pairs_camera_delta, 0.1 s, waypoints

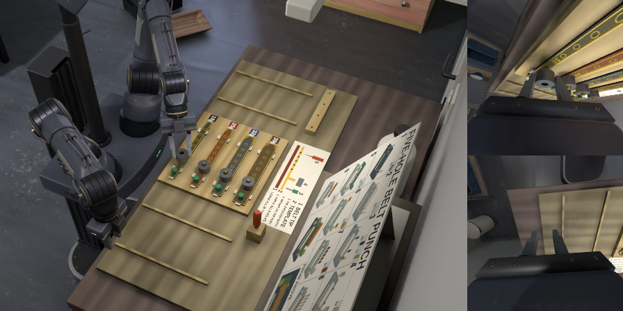R -314 217 1549, -1 64 77, 43 -69 58, 30. L -164 -8 1889, 9 96 27, 99 -13 12, 39. Base. Camera 1524, 1 -64 -77

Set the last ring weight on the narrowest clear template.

R: position x=+0 y=+0 z=+0 rotation rx=-0.2 ry=+0.4 rz=-0.8 | L: position x=+1 y=+7 z=+8 rotation rx=+0.2 ry=-0.7 rz=-0.4 grip=-5 | base forward=+1 left=+1 turn_left=+0.0
